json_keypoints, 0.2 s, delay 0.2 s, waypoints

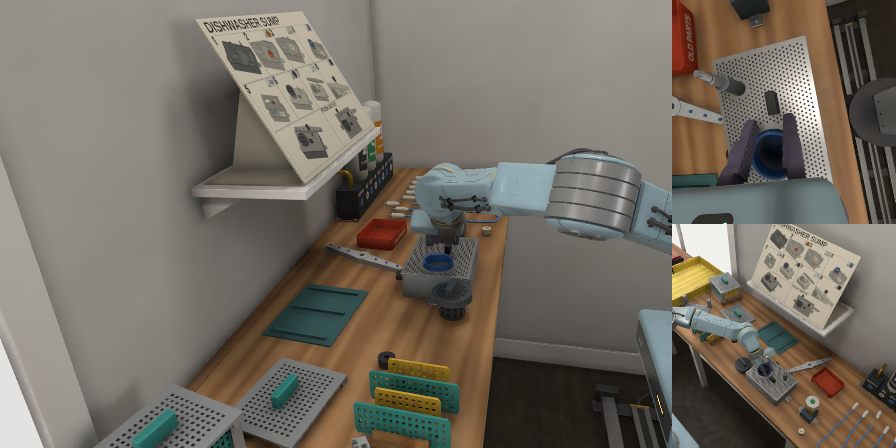R 550 -101 102, -1 -61 -79, -100 2 0, 29. Camera 408 931 572, 34 -86 -37, -94 -33 -9
{"arm": {"points": [551.4, -27.6, 197.1, 574.7, -101.5, 102.2, 525.6, -100.7, 102.3]}}

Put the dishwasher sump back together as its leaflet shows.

{"arm": {"points": [528.2, 17.8, 227.1, 551.0, -2.8, 108.6, 502.0, 1.0, 108.7]}}
